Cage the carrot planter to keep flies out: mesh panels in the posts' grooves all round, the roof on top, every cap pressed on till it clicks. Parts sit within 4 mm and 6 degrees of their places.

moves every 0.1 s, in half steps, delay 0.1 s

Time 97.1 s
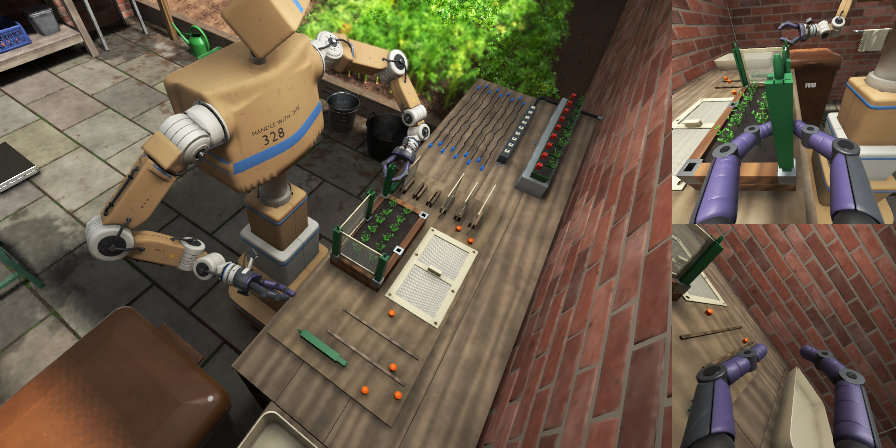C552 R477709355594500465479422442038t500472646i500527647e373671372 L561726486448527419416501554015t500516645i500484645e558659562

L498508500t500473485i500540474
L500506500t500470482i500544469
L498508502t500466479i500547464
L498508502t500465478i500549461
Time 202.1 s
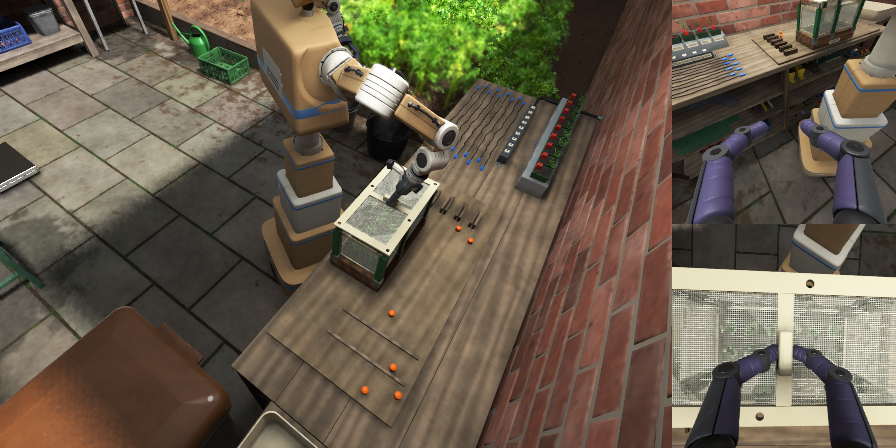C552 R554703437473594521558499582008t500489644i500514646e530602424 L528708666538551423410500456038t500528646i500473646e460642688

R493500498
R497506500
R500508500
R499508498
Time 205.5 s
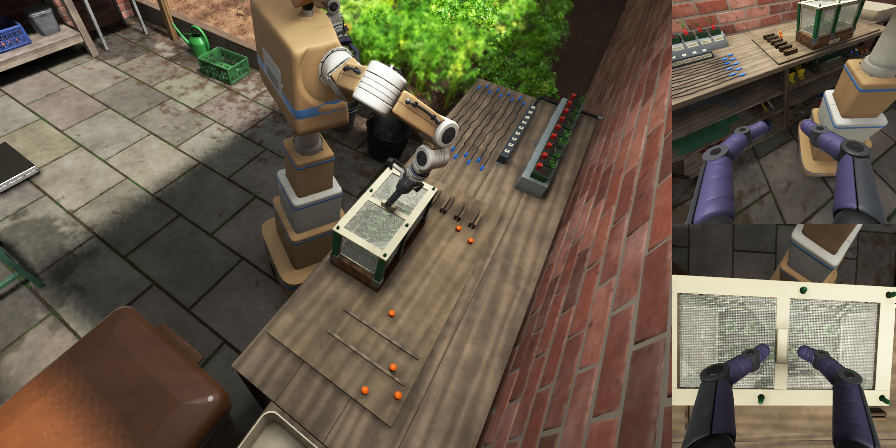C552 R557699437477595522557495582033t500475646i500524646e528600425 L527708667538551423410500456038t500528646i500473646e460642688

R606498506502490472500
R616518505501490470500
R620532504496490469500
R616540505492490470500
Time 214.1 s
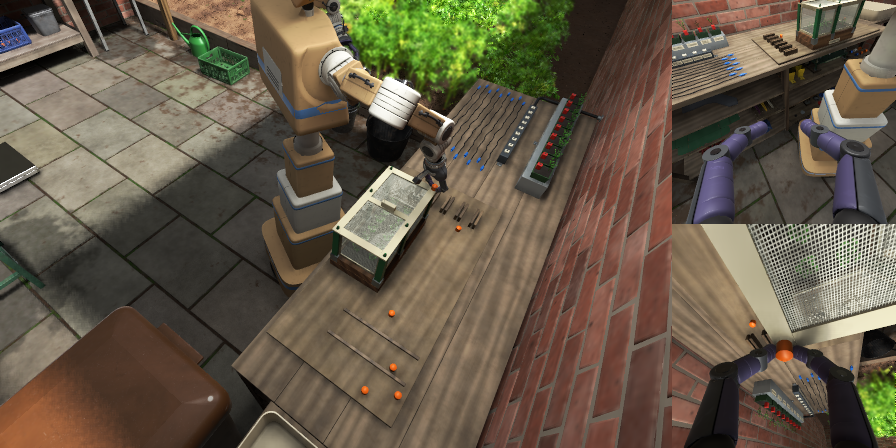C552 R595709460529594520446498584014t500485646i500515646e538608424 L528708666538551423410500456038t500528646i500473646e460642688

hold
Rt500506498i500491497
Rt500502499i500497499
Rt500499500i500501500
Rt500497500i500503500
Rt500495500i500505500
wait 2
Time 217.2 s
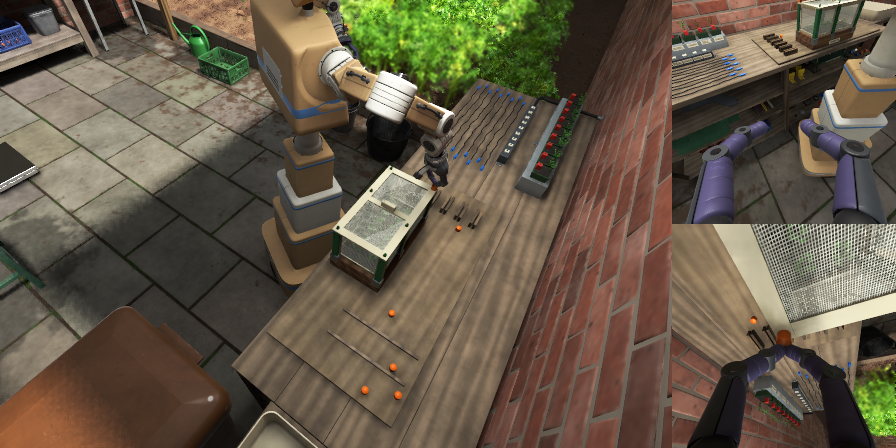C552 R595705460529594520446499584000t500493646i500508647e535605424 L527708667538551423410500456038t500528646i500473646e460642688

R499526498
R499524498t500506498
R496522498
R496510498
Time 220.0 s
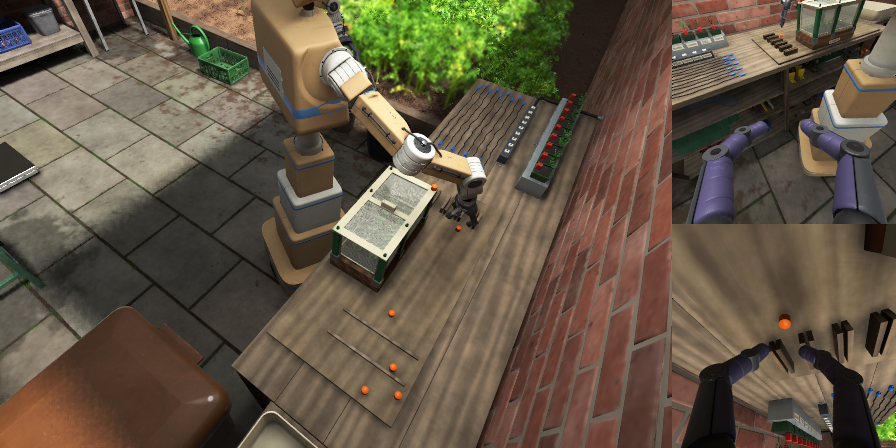C552 R632746454529594520447498585034t500474646i500525647e561656437 L528708666538551423410500456038t500528646i500473646e460642688

hold
R498502501
hold
hold
R497510500
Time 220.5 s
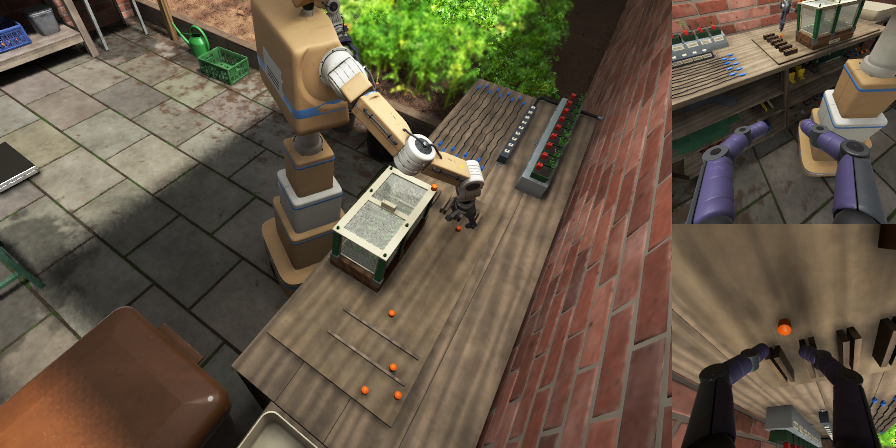C552 R632750455529594518447500584034t500474646i500525647e563659441 L527708666538551423410500456038t500528646i500473646e460642688

R497524500
R497536500
R498538501t500506500i500494500
R497534503t500502500i500498500
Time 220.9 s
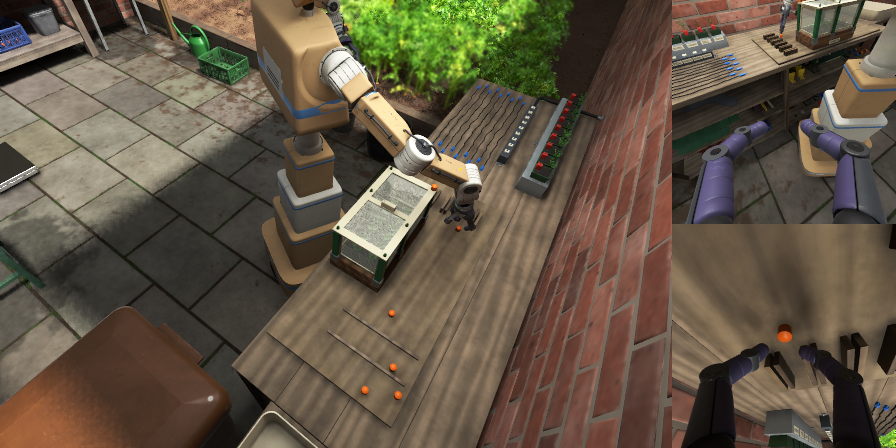C552 R632756455529594518447500584034t500474646i500525647e564663445 L528708667538551423410500456038t500528646i500473646e460642688

R496524501t500506498i500491497
R497512500t500505500i500495500
hold
hold
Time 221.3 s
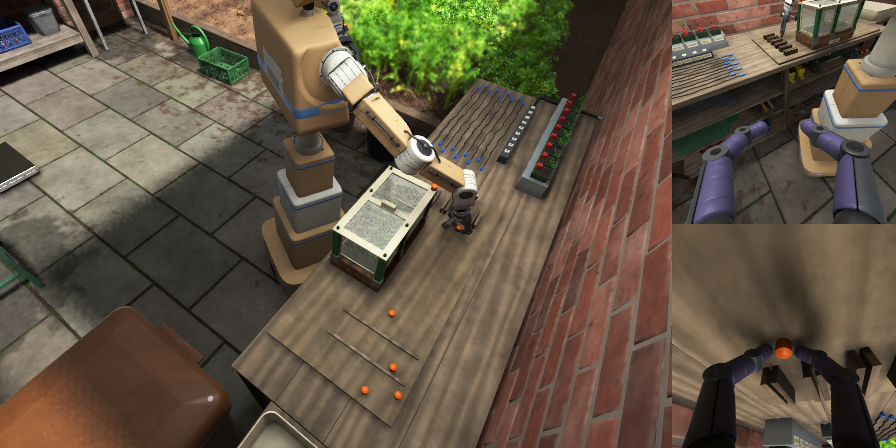C552 R632761455529594518447500585020t500481645i500518646e565666448 L528708667538551423410500456038t500528646i500473646e460642688

Rt500504500i500496500
Rt500503499i500496499
Rt500508497i500488496
Rt500512495i500481492
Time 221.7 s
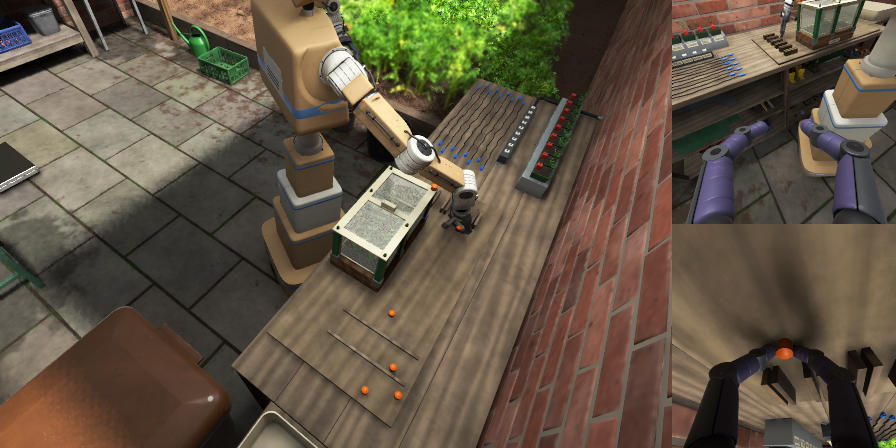C552 R632761455529594518447500585017t500484646i500517647e565666448 L528708667538551423410500456038t500528646i500473646e460642688

Rt500513494i500480491
Rt500514494i500480491
Ri500481492
R496496501
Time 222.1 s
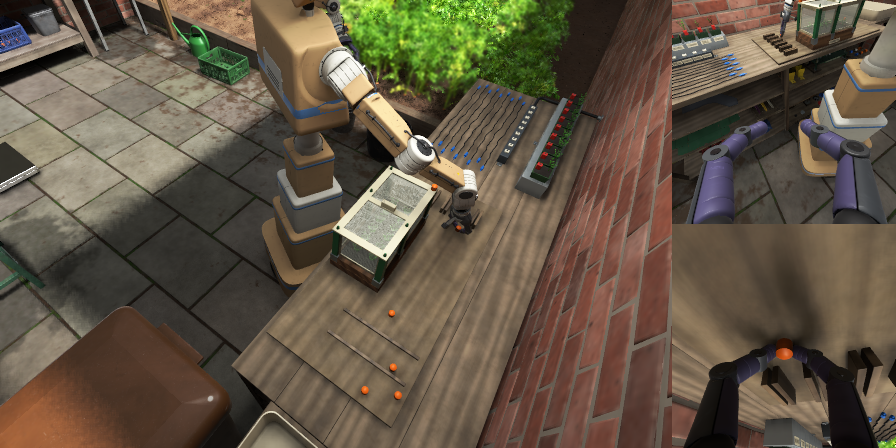C552 R632761455529594518447500585014t500485645i500515646e565666448 L528708667538551423410500456038t500528646i500473646e460642688

hold
hold
hold
R497482500
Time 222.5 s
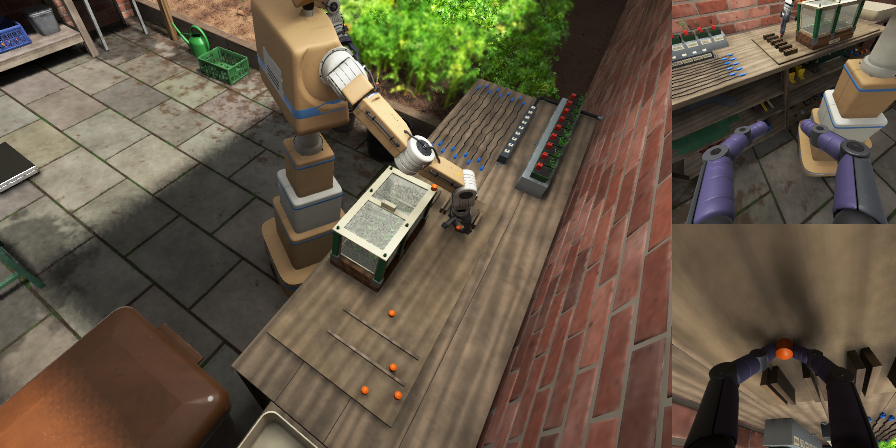C552 R632761455529594518447500585014t500485645i500515646e565666447 L528708667538551423410500456038t500528646i500473646e460642688

R497466500
R494446500
R494434500
R497438500
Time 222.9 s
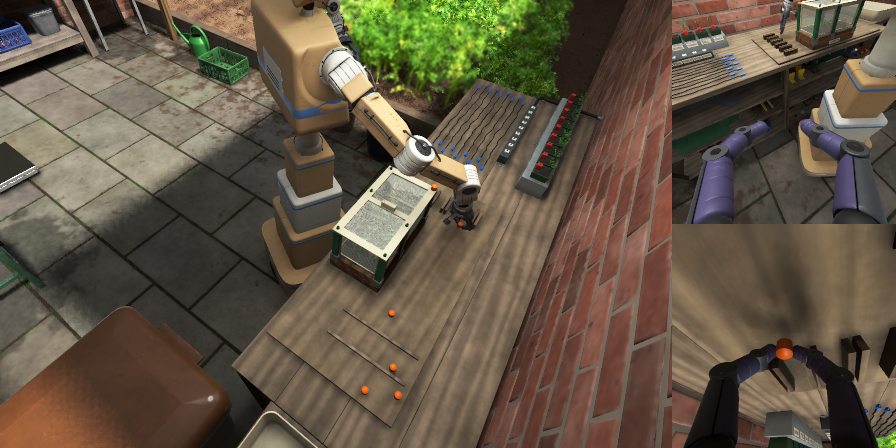C552 R632751455529594518447501585014t500485645i500515646e562660441 L528708666538551423410500456038t500528646i500473646e460642688

R497458500
R498476501
hold
hold
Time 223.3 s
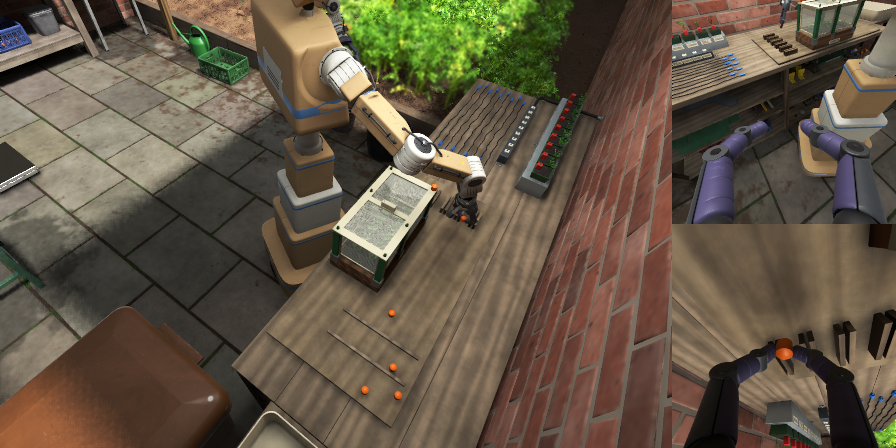C552 R632745455529594518447500585014t500485645i500515646e562657439 L528708667538551423410500456038t500528646i500473646e460642688

hold
hold
B496498500
B490494500
B483490500
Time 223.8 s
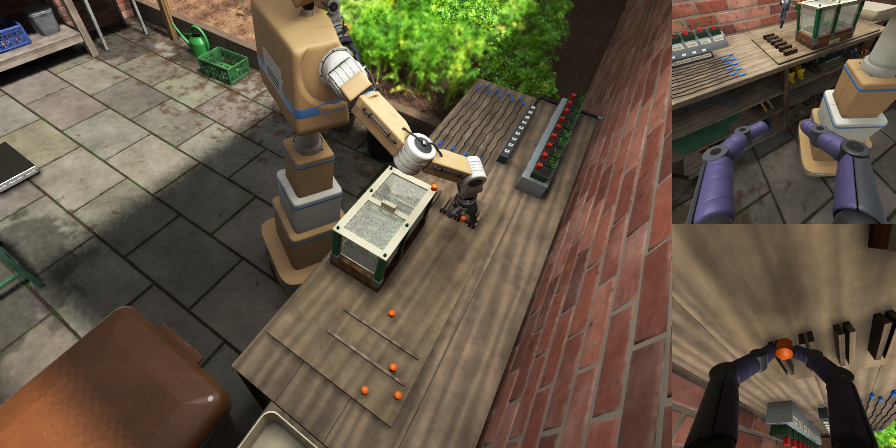C552 R631745454529594518447500585014t500485645i500515646e561657437 L527709665537551423410500456038t500528646i500473646e459642686

B476487500
B469483500
B463479500
B458475500
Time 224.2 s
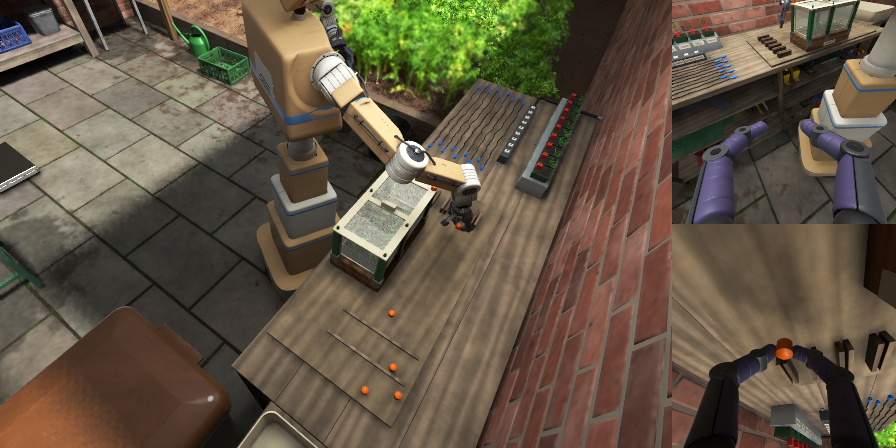C552 R623745442529594518447500585014t500485645i500515646e552657425 L518708654538551423410500456038t500528646i500473646e450642675

B452472500
B448471499
B443468499
B441467500
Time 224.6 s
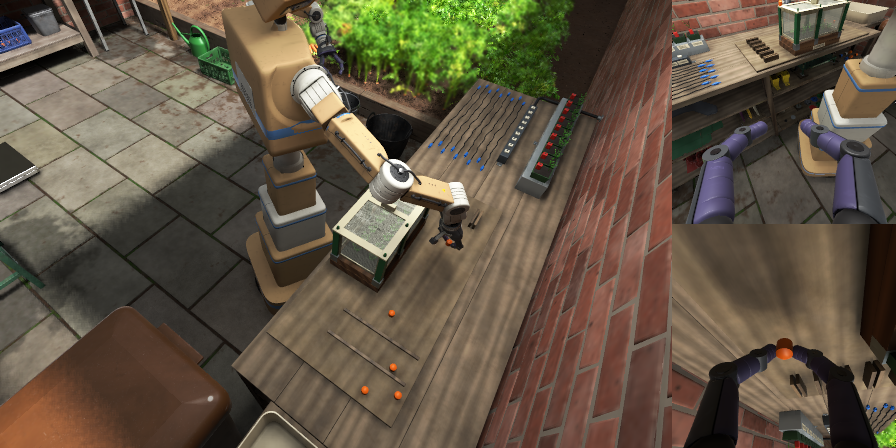C552 R608745421529594518447500585014t500485645i500515646e538657405 L504708633537551423410500456038t500528646i500473646e436642654

B440466500
B438465500
B438464500
B439465500
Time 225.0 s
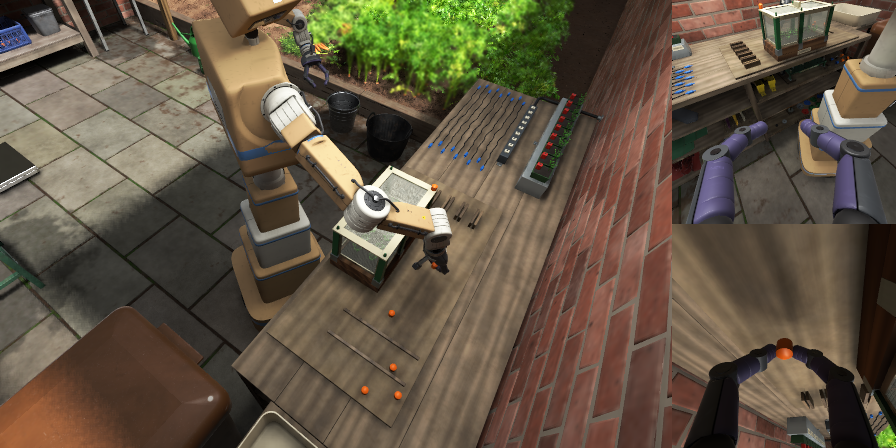C552 R591745397529594518447500585014t500485645i500515646e521657381 L487708608537551423410500456038t500528646i500473646e419642630

B440466499
B442467499
B446469500
B450471500
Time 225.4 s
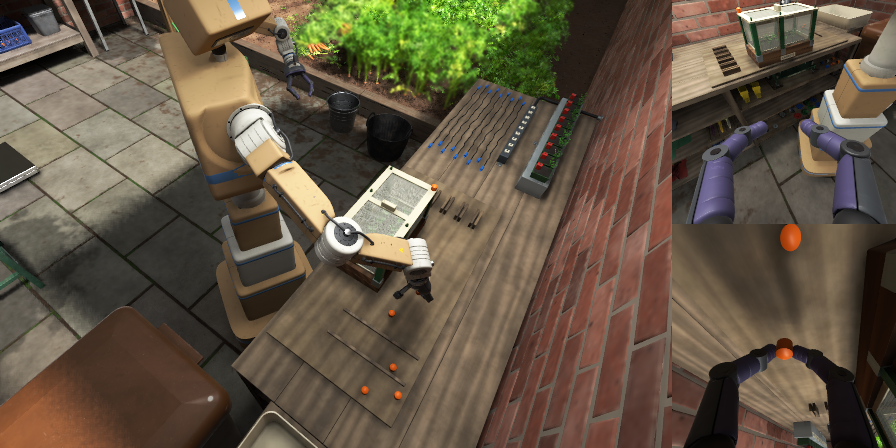C552 R575746373529594518447500585014t500485645i500515646e505657358 L471708585537551423410500456038t500528646i500473646e404642607

B455474500
B460477500
B464480500
B471484500
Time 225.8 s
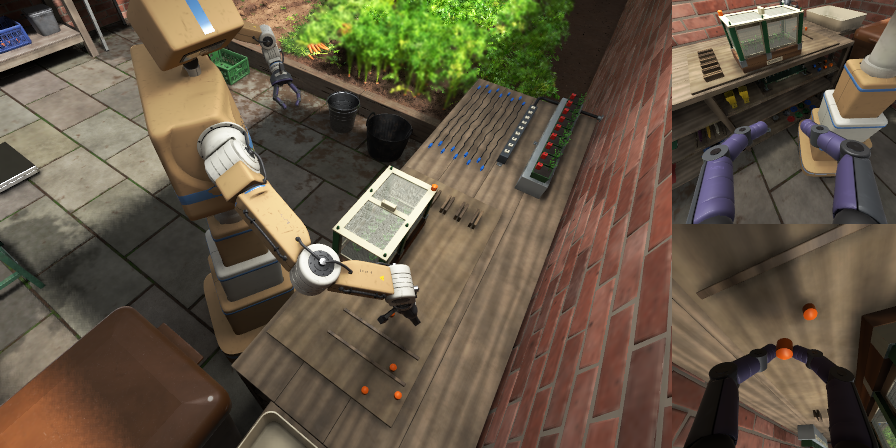C552 R563746357529594518447500585014t500485645i500515646e493657341 L460708569537551423410500456038t500528646i500473646e392642590

B479488500
B486492500
B493496500
hold
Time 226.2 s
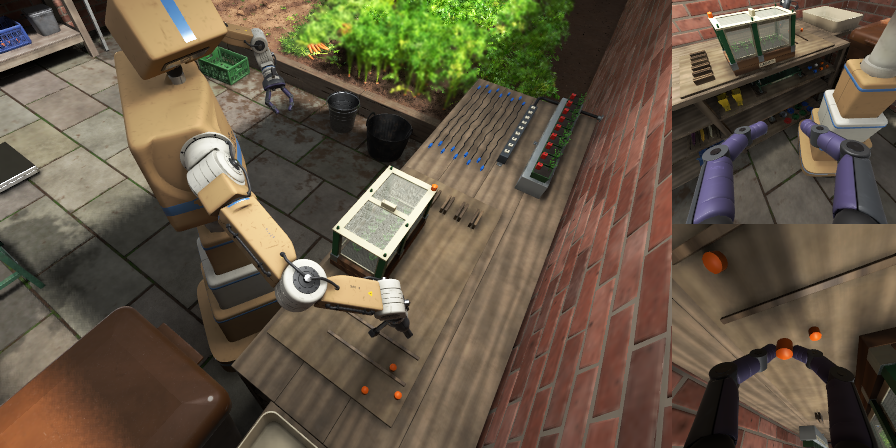C552 R559746351529594518447500585014t500485645i500515646e489657335 L455708562537551423410500456038t500528646i500473646e388642584

hold
hold
hold
hold
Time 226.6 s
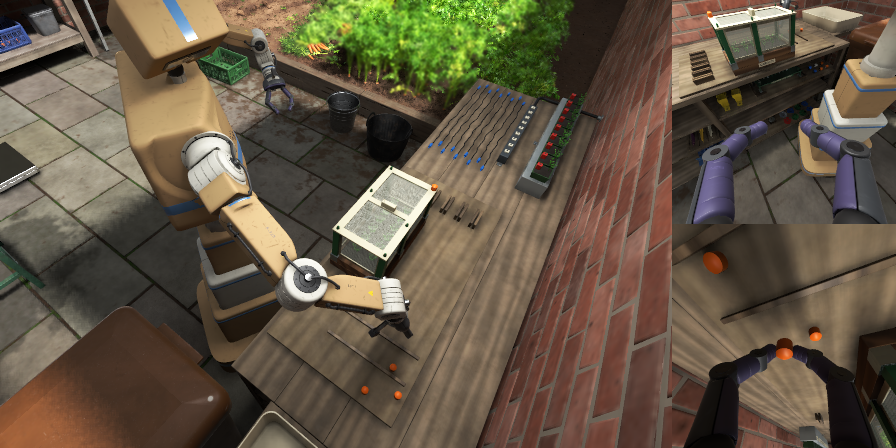C552 R559746351529594518447500585014t500485645i500515646e489657335 L455708563537551423410500456038t500528646i500473646e388642584

hold
hold
hold
E512498
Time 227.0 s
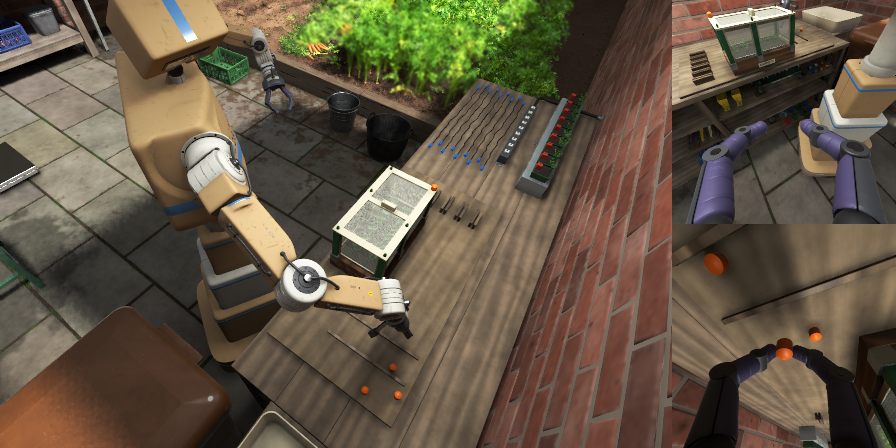C552 R559746351529594518447500585014t500485645i500515646e489657335 L455708563537551423410500456038t500528646i500473646e388642584

E538492
E570484
E595479
E601477
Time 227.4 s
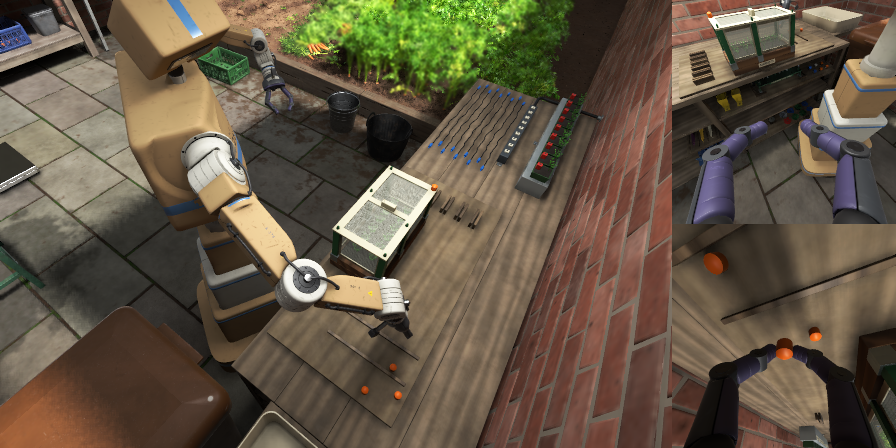C552 R559745351529594518447500585014t500485645i500515646e489657335 L455708563537551423410500456038t500528646i500473646e388642584

E587481
E555488
hold
hold
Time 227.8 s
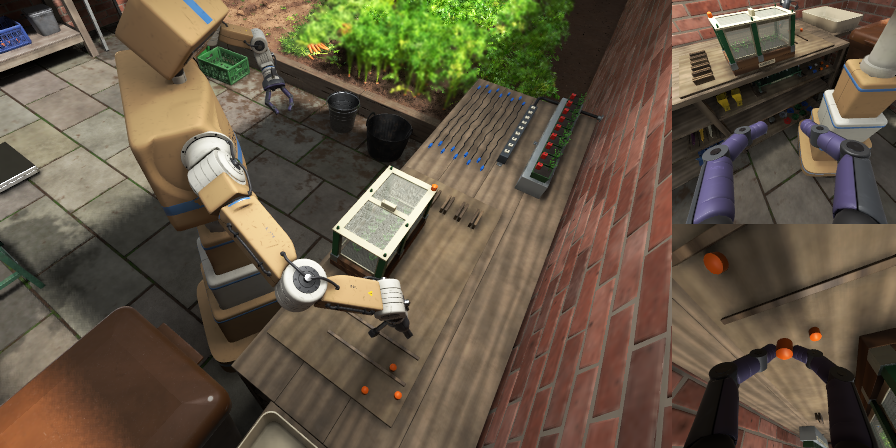C552 R559745351529594518447500585014t500485645i500515646e489657335 L455708563537551423410500456038t500528646i500473646e388642584

hold
hold
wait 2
R496482501
R497462505
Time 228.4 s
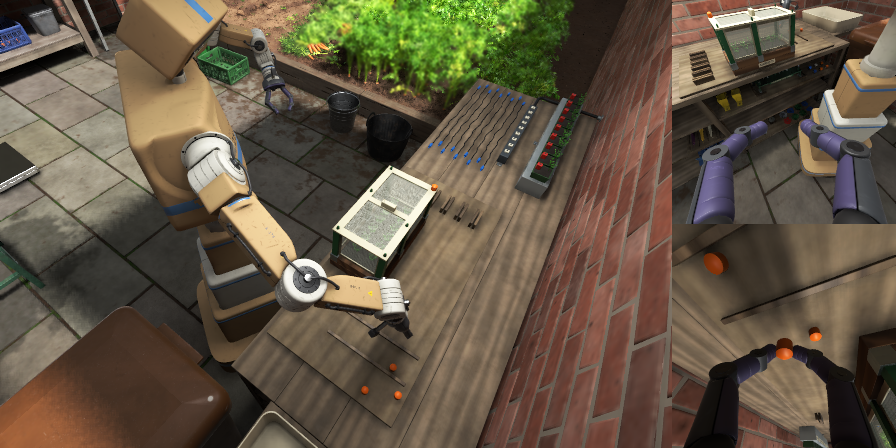C552 R559745351529594518447500585014t500485645i500515646e489656334 L455708563537551423410500456038t500528646i500473646e388642584

R499436518504496501500
R501414538509492502500
R504402564513488504500
R508402584515484503500
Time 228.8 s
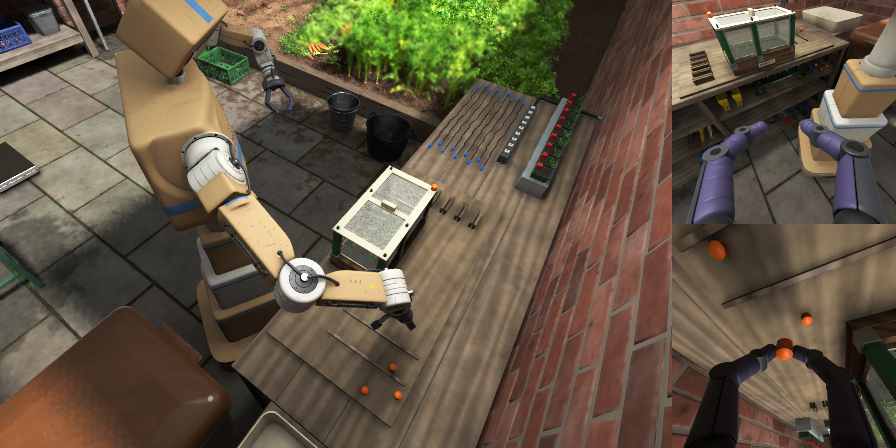C552 R560731357528593523444497583014t500485645i500515646e489650333 L455708563537551423410500456038t500528646i500473646e388642584

R509414600515478503500
R509424610513476504500e548486546
R510434616509476502500e553474553
R511438622502476500500e554466561
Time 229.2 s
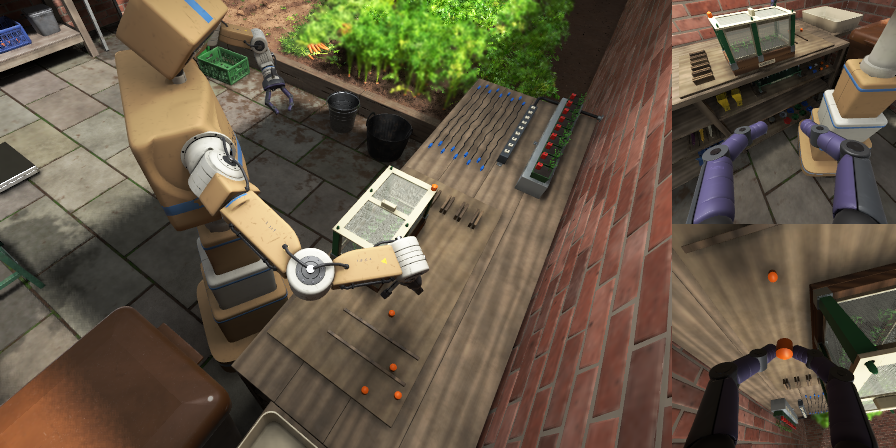C552 R562714378521591535432488573014t500485645i500515646e498647340 L455708563537551423410500456038t500528646i500473646e388642584

R512446626495476497500e554462571
R510454628491478496500e554456581
R509466619489484494500e549460584
R508478606486488492500e541462586
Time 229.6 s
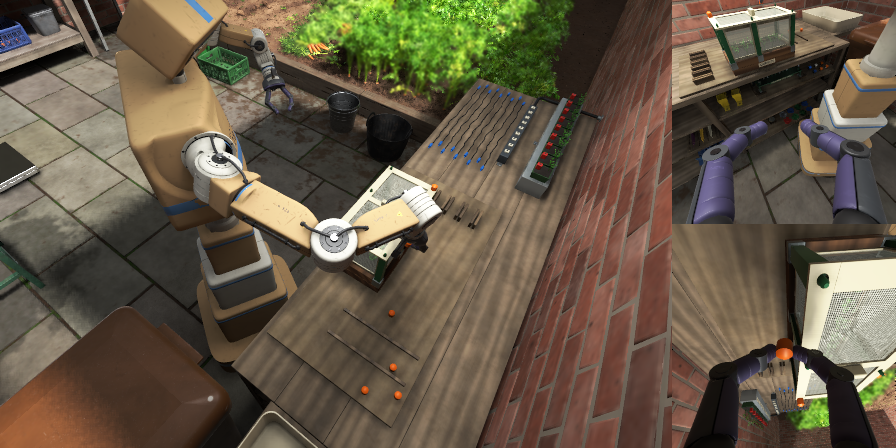C552 R565704405517592534421492561014t500485645i500515646e509638356 L455708563537551423410500456038t500528646i500473646e387642584

R506494572489494494500e527476568
R502504540493496495500
R499506516495498497500
hold
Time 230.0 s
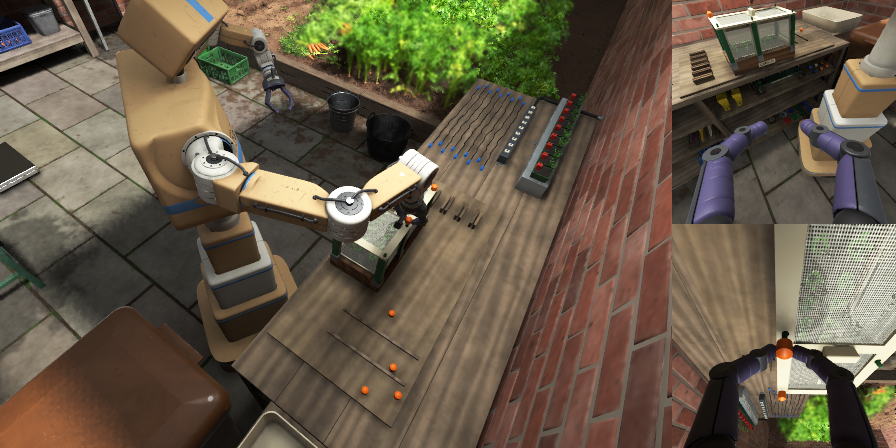C552 R566704419519594528418500557014t500485645i500515646e512635365 L455708563537551423410500456038t500528646i500473646e387642584

hold
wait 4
R497498496
hold
hold
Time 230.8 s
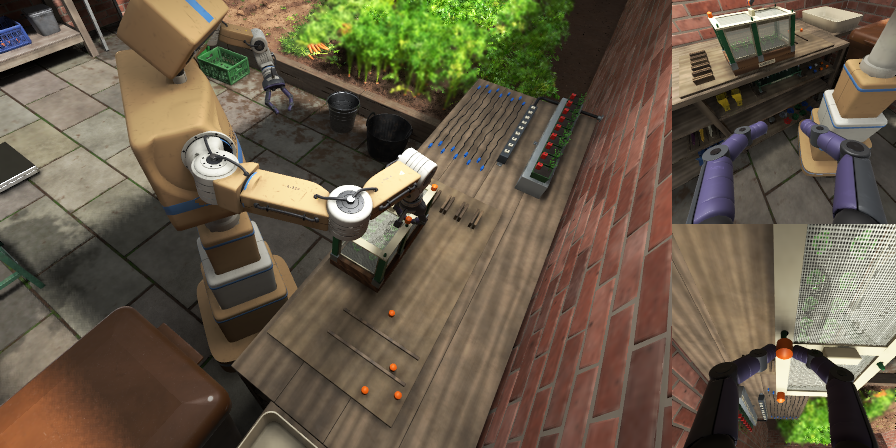C552 R566704419520594528418500557014t500485645i500515646e512635365 L455708563537551423410500456038t500528646i500473646e387642584

hold
R498500498
R498504498
R498508498
R497510496
R497510496
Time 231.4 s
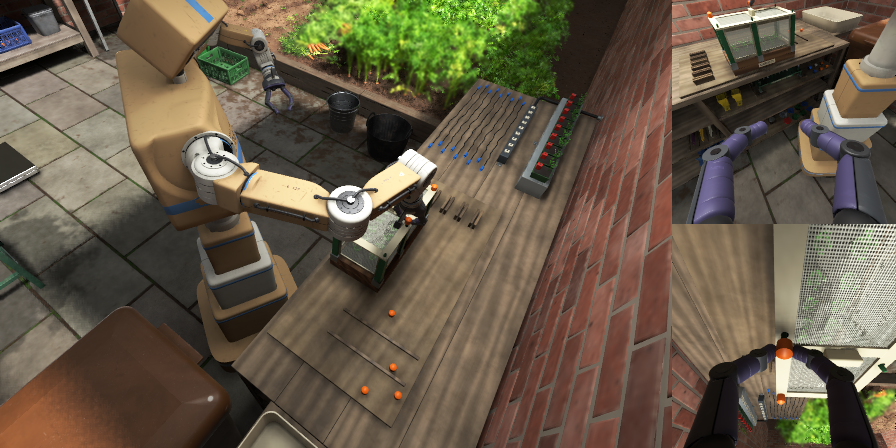C552 R567706419520594528418500557014t500485645i500515646e512636365 L455708563537551423410500456038t500528646i500473646e387642584

R497508496
R498508498502500498500
R498508498
R498508498
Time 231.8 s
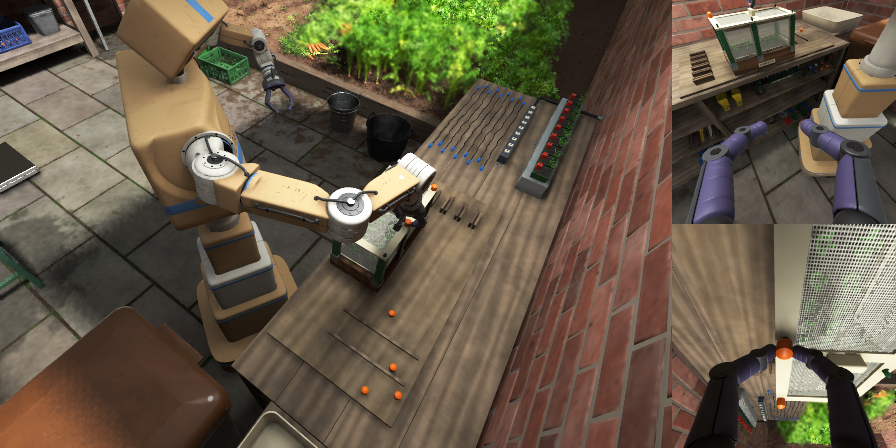C552 R567708419520594528418501557014t500485645i500515646e512638364 L455708563537551423410500456038t500528646i500473646e387642584

R498508498
R498506498
R498498498
hold
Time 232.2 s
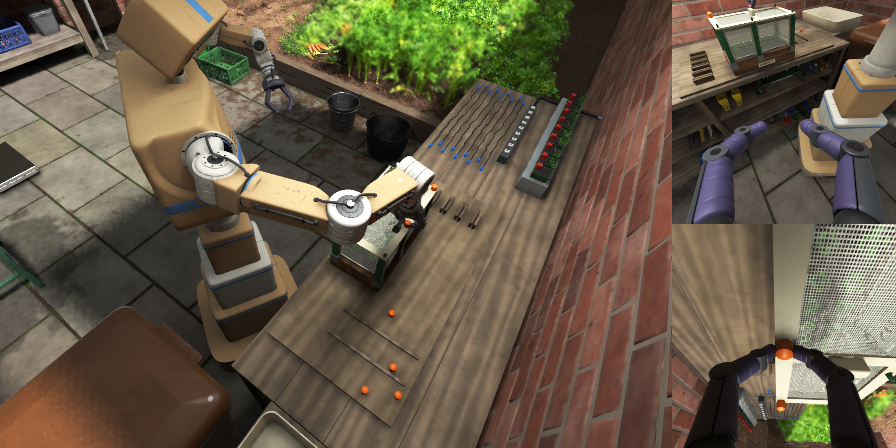C552 R567709419521594528418501557014t500485645i500515646e512638365 L455708563537551423410500456038t500528646i500473646e387642584

hold
R495498497
hold
hold
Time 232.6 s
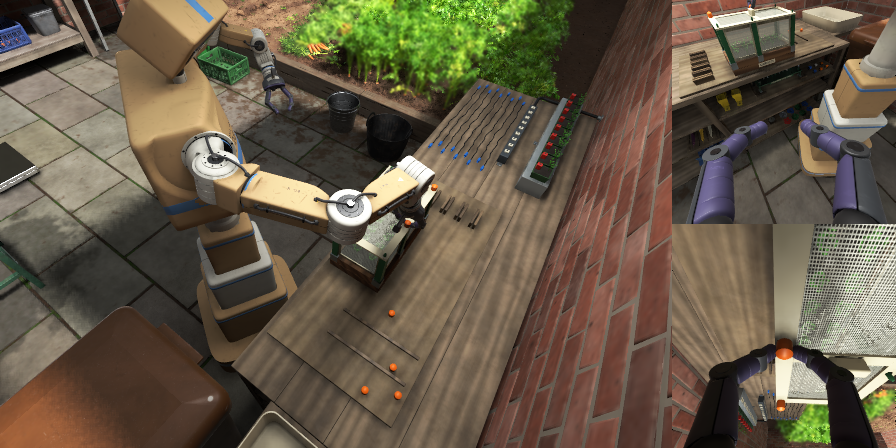C552 R567709419521594528418501557014t500485645i500515646e512638364 L455708563537551423410500456038t500528646i500473646e387642584

Rt500512495
Rt500506498i500491497
Rt500499500i500500501
Rt500498500i500502500
Rt500496500i500504500
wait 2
